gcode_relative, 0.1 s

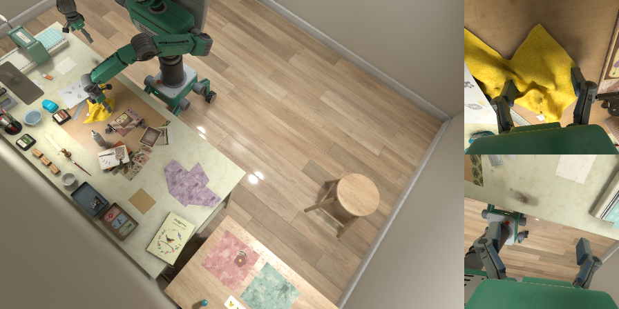R 367 -300 906, 0 0 -100, 0 -100 0, 116. L 592 15 763, 0 1 -100, 0 100 1, 91. Base. Camera 986 1026 2294, -36 -15 -92, -57 81 9

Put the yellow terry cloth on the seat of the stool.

T2 G91 G1 X0.0 Y0.0 Z0.0 A0.1 B-0.2 C0.0 S81.5
